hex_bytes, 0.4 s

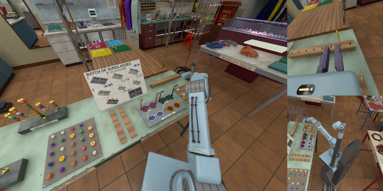R 360 493 777, -48 23 85, 87 0 49, 14. Base. Head 15 46. Camera 614, 0 72 70, 100 0 0

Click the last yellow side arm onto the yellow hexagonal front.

7ED88089B7F6846801CE3800800800800800
